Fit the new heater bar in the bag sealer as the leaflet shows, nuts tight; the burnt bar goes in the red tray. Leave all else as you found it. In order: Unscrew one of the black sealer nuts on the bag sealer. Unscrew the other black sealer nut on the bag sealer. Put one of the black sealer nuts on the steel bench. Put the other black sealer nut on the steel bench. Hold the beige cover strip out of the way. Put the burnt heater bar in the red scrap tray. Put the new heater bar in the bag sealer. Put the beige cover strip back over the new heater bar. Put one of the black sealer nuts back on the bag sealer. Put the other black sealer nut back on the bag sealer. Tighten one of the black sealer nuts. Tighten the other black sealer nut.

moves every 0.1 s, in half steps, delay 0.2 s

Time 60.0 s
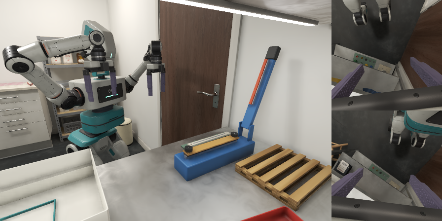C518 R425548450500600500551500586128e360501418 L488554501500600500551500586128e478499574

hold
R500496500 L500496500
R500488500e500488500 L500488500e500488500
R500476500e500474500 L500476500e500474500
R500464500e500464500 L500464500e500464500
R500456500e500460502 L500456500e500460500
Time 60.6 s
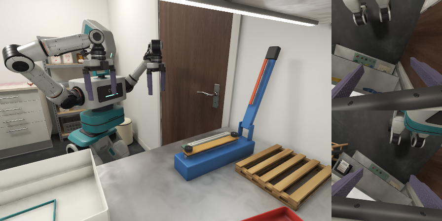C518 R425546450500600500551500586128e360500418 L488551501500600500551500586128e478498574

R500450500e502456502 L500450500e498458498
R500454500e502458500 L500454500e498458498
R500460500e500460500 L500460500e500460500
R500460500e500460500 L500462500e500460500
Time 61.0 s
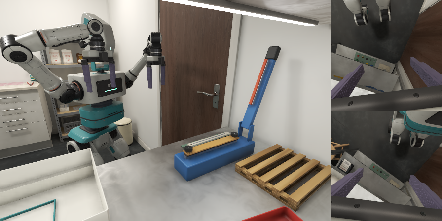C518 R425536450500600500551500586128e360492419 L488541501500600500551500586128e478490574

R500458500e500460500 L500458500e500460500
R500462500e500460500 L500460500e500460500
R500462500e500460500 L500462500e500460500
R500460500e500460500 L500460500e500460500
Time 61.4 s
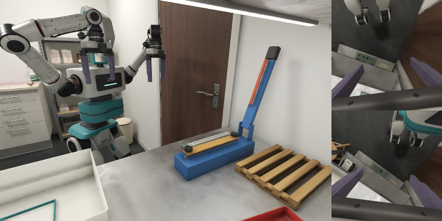C518 R425526450500600500551500586128e360481419 L488531501500600500551500586128e478478574

R500462500e500460500 L500462500e500460500
R500462500e500460500 L500462500e502460500
R500460500e500460500 L500460500e500460500
R500458500e500460500 L500460500e500460500
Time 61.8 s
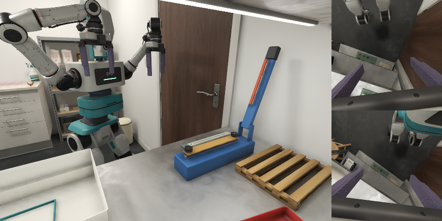C518 R425518450500600500551500586128e360474419 L488524501500600500551500586128e478472574

R500458500e500460500 L500460500e500460500
R500460500e500460500 L500460500e500460500
R500464500e500462498 L500464500e500460500
R500472500e498462496 L500472500e502462502
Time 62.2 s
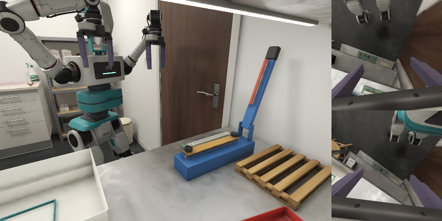C518 R425508450500600500551500586128e360463419 L488514501500600500551500586128e478461574

R500484500e498474496 L500482500e504474502
hold
hold
hold
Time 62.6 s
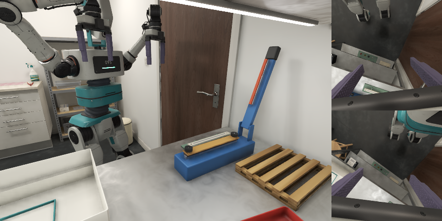C518 R425504450500600500551500586128e360458418 L488510501500600500551500586128e478455574

hold
hold
B501500498
B504500492
B508500481
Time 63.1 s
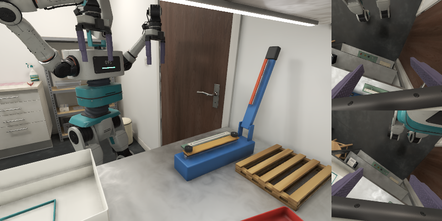C518 R425504450500600500551500586128e360458418 L488510501500600500551500586128e478456574

B514500469
R500500498 B519499458
L502502496 B523499449
B527498440
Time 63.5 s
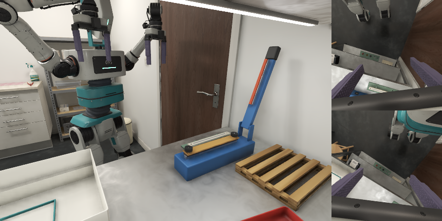C518 R422504443500600500559500581128e355458418 L489510489500600500559500581128e486455563

L498500498 B530498433
R500500498 B532498428
B533498425
R498500500 B534498423
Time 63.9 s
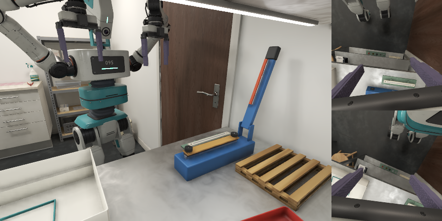C518 R414504430500600500574500568128e342458418 L489510461500600500573500568128e500455534

B535497422
B534497423
L500500498 B532498427
B530498432
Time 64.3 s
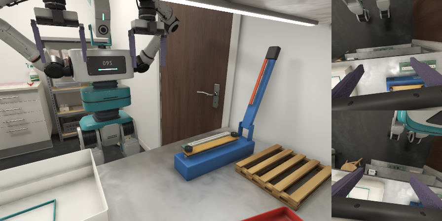C518 R402504418500600500586500551128e332458420 L482510432500600500586500551128e508455506

B527498439
B524499447
B520500456
B515500465
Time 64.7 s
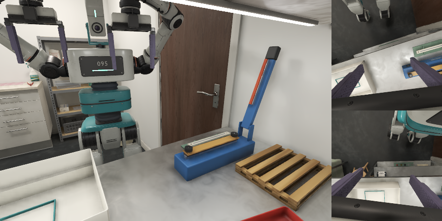C518 R389504408500600500594500533128e320458425 L470510407500600500594500533128e510456472

R502498502 L502498504 B510499476
B505500488
R502500500 B503500501
L502500502 B504500514
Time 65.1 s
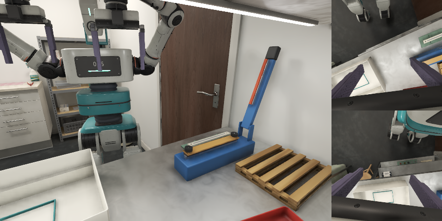C518 R382504405500600500597500524128e314458429 L463510396500600500597500524128e508455454

R502500500 B508500526
L502502498 B512501538
R502500498 B516501549
L504500500 B520501558
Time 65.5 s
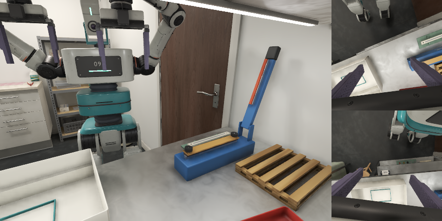C518 R388504401500600500596500529128e318458423 L469510397500600500596500529128e510455457

B522501565
L502500500 B523501571
R502500500 B524502575
B525502576
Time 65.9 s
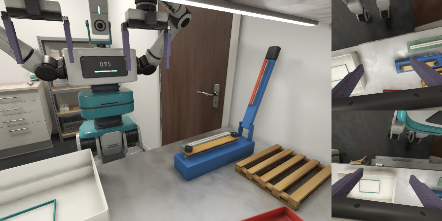C518 R408504390500600500589500546128e334458401 L489510400500600500589500546128e518456466

B525502575
B523501571
B521501565
B518501558
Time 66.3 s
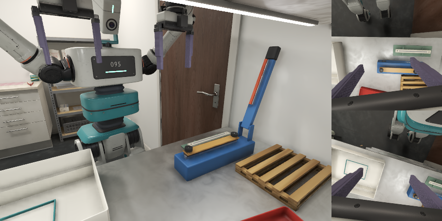C518 R439504381500600500574500567128e368458370 L514510412500600500574500567128e526456485

B516501549
B512501538
R498500500 B508500526
R496500500 B504500513
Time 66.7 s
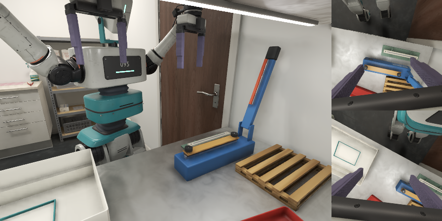C518 R457504380500600500564500577128e385458360 L527510421500600500564500577128e528456494

L496498498
hold
hold
R500500500
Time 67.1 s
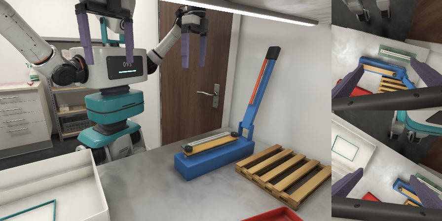C518 R460504380500600500561500579128e392458357 L529510423500600500561500579128e529456497

hold
hold
R508508499500508500489 L508510495500500500484
R516516499500518500468 L517522490500498500460
R530528497500532500500 L531538483500498500460
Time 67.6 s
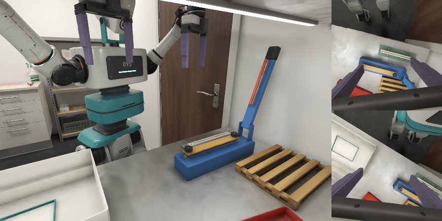C518 R460504380500600500562500578128e392458357 L529510423500600500561500579128e529456497

R540540496500546500460 L542552478500498500460
R552550495500558500470e533486511 L552568471500496500460
R558556495500564500478e541490508 L559578467500496500474
R562558494500568498500e548498502 L561582466500496500500
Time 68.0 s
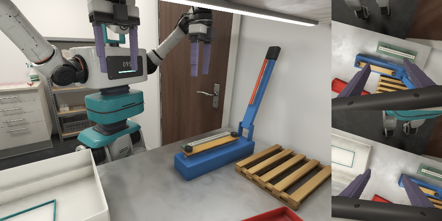C518 R468511379500600500581500558076e396457357 L537519419500600500560500580088e532459494

R562560492500568498500e554510493 L561580466498496498500
R560560495500568498500 L561580466498494498500
R562560494500568498500 L563580466
R562560494500570498500 L563580464500496498500e510550453
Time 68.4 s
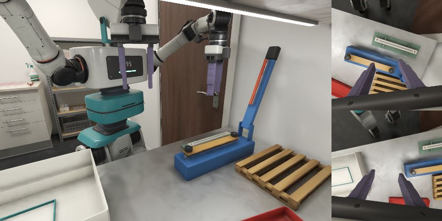C518 R482526378499600500600501504064e410457358 L552539411500600500557500582064e538471484

R562560494500570498500 L561580464500496498490e504550451
R560558495500568498500e559512511 L553576469498496498500
R560558495500568498500e561524505 L544572476498496498490
R562560494500568498500e562532500 L532560481
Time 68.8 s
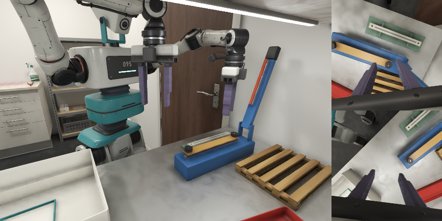C518 R496539377499600500589501454064e424458361 L564557404499600500554500584054e539483474

R562560494500568498500e562536502 L519548488
R560558495500568498500e560540503 L509532493
R560558495498568498489e557542505 L504518500
R554558497500560498500e553542505 L502506500500498500500
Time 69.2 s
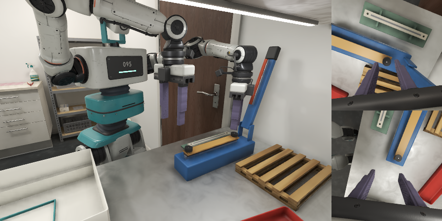C518 R507551375499600500559501419064e435463361 L569567401500600500553500585044e540490470

R544556496500550498480e542544500 L500502500
R532550495500536498500e530538499
R520542498500522498500
R510530499498510498500
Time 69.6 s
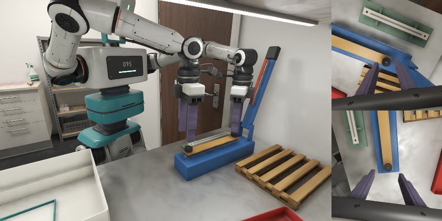C518 R518563374499600500521500402054e446473362 L569569401500600500553500585044e540491469

R504518500
R500510500500500500500
hold
hold
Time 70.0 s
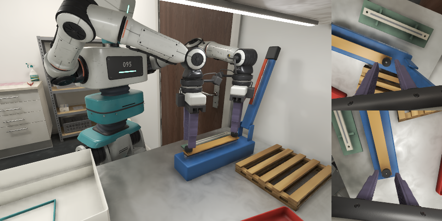C518 R520569374500600500514500401044e450477362 L569569401500600500553500585044e540491469

hold
R498506500500500498497 L500508500
R498514500500500498494 L500518500500500500495
R498522500500500500500 L500526500
R500526500e505520491 L500528500
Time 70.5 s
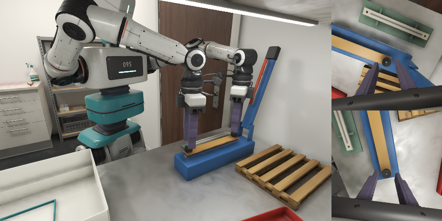C518 R520570374500600500514500401044e450477362 L569569401500600500553500585044e540491469

R500522502 L500524500
R500514500 L500516498
R500506500
hold
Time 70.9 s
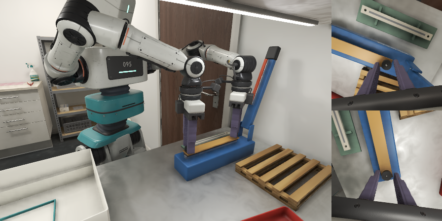C518 R520575374500600500514500401038e450480361 L569575401500600500553500585039e540494469

L500500500
R500500500500500500462 L500500500500500500461
hold
hold
hold
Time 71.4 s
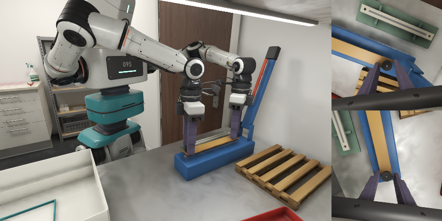C518 R520575374500600500514500401038e451481361 L569576401500600500553500585037e540494469

hold
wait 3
R500500500500454500500 L500500500500454500500
R500500500500406500500 L500500500500408500500
R500500500500390500500 L498500500500390500500
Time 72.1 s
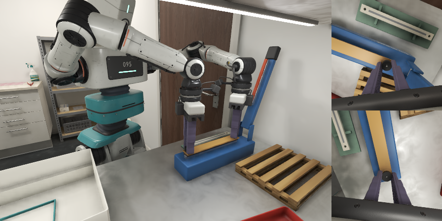C518 R520575374500600500514500401025e451481361 L569576401500600500553500585026e540494469

R500500500500390500500 L498500500500390500500
R500500500500388500500e497514490 L498500498500390500500
R500500500500388500500 L500500498500388500500e502506504
R500500500500390500500 L500500498500388500500
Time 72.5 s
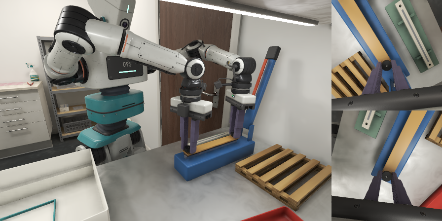C518 R520575374500600500578500438025e450486357 L569575401500600500480500598026e540493468

R500500500500390500500 L500500498500388500500
R500500500500388500500 L500500498500390500500e500502502
R500500500500396500511 L500500498500396500510
R500500500500434500500 L500500498500432500500
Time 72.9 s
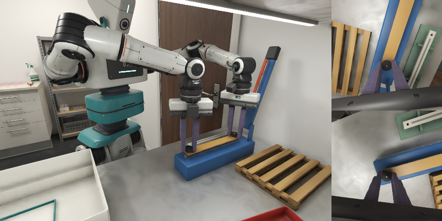C518 R519575374500600500596500527025e449490355 L569575401500600500409500541026e540493468

R500500500500482500500 L500500498500482500500
R500500500500540500500e498488504 L500500498500542500500
R500502500500586500500 L502500500500588500500
R500500500500608500500 L502500502500608500500
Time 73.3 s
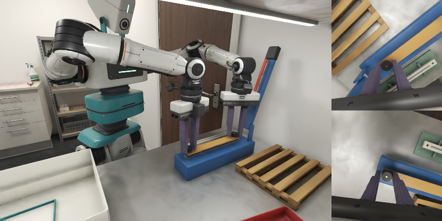C518 R519575374500600500579500561036e449492354 L569575401500600500400500504036e540493468

R502500500500612500500 L500500500500610500500
R500500500500612500500e503478512 L500500500500610500500
R500500500500612500500 L500500500500612500500
R500500500500610498500 L500500500500612500500
